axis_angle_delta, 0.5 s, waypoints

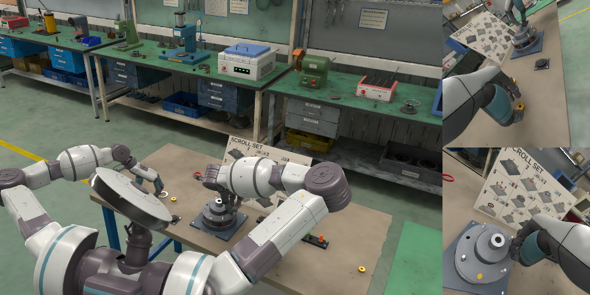R 667 -142 101, -2 -5 -100, 91 -40 0, 0, tips 22 48 153, 34 64 154, 9 70 155. L 722 274 44, 1 0 -100, -35 94 0, 31, tips 21 -32 153, 34 -83 154, 9 -84 155. Base. Camera -525 -457 1104, 83 25 -50, 29 -96 0

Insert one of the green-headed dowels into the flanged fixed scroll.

right position: 0.0 0.0 -2.0; rotation: 0.80 -0.58 0.10 0.8; thumb: 0.1 1.5 -0.5; index: -0.1 -0.4 -0.1; middle: -0.1 -1.1 -0.5
left position: 0.0 0.0 -0.1; rotation: 0.76 -0.10 -0.64 0.2; gripper: 3.1; thumb: 0.0 -0.1 0.0; index: 0.0 0.0 0.0; middle: 0.0 0.0 -0.1
base: 0.0 0.0 0.0
